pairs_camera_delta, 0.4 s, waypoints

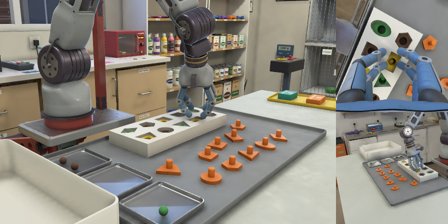R 84 -7 961, 7 82 57, 97 7 -21, 23, tips 18 -19 147, 18 19 147, -18 19 146, -18 -19 147. Base. Camera 318, 1 -96 -27

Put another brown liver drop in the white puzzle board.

position x=-108 y=+15 z=-84 grip=+1 thumb thumb_x=+0 thumb_y=+0 thumb_z=+0 index index_x=+0 index_y=+0 index_z=+0 middle middle_x=+0 middle_y=-1 middle_z=+0 ring ring_x=+0 ring_y=+0 ring_z=+0 | base forward=+0 left=+0 turn_left=+0.0
